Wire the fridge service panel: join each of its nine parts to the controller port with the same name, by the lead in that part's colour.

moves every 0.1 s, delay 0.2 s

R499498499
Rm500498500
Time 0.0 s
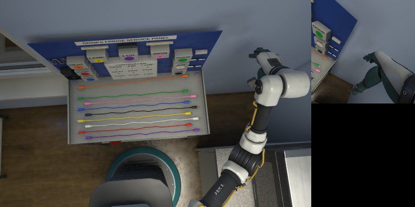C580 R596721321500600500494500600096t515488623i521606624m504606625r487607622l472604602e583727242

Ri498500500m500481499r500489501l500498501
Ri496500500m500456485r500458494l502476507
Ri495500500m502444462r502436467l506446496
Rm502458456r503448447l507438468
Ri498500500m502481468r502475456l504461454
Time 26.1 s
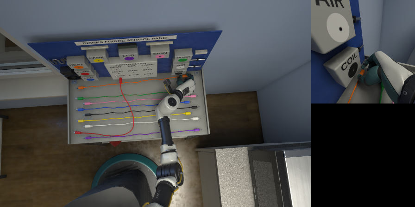C580 R542809342495571570597486520010t515529624i515565625m507543574r490540566l479539559e519769224

hold
hold
R498504504t500504500i500496500
R498509508500499500500
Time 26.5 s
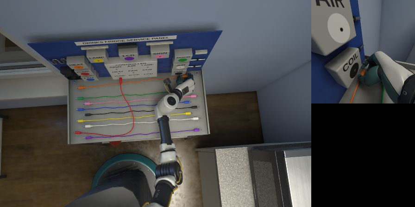C580 R542809343496570571598488518010t515529624i515565625m507543574r490540566l479539559e518769224

R497510511i500496500
R498509510t500503500i501496500
R498506508t500503500i501496500
R499504503i501496500
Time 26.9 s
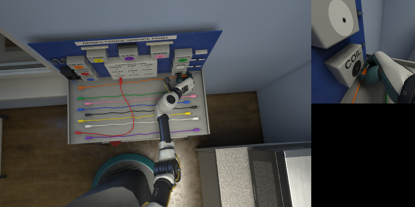C580 R541812345495571571597488519005t515532624i515561625m507543574r490540566l479539559e516768228

R499501496t499503500i500497500
R500501489t499503500i500496500
R501501482t499503500i500496500
R501500479t498502500i500496500
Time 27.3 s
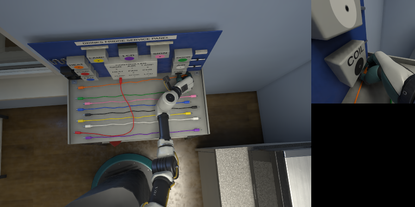C580 R541814347495570571597488519000t516536624i516557625m507543574r490540566l479539559e514767230

R501499478t498502501i501496500
R502499479
R501499479t497503501
R501499481t497502499i500496499
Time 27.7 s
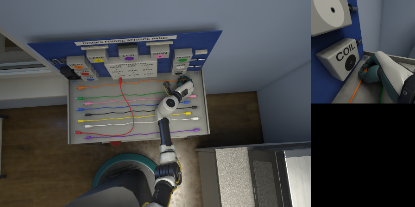C580 R541814340495570571597488519000t518540624i516553626m506543574r490540566l479539559e518770223

R500494488t498507497i501491497m500500499r500500499l500500499
R500487496t499510496i502488496m500500497r500500497l500500497
R499477498t500512496i503486495l501500497
R500472495500500500500i502487495m500500497r500500497
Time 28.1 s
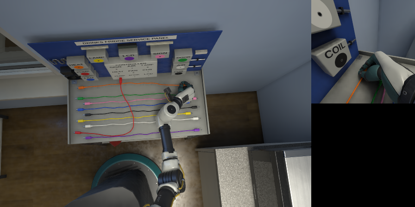C580 R542814333495571571597488519000t517541625i516552626m506543574r490540566l479539559e521772216

R500478495t500512496m500500497r500500497l501501497
R499488497t499505499i499497499m500500497r500500497
Rt499504499i500501500r500501499l500501499
Rt499503499m500500502r500501502l500500502
